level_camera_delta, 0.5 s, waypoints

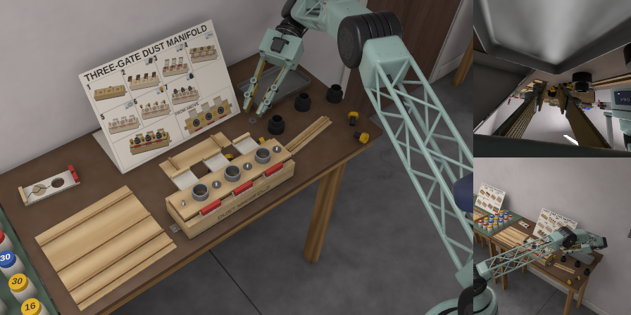R 71 1062 1091, -41 47 -78, 88 -1 -47, 31. Camera 1117, 1 77 64, 100 -1 0

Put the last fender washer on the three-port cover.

R500530500500501500500
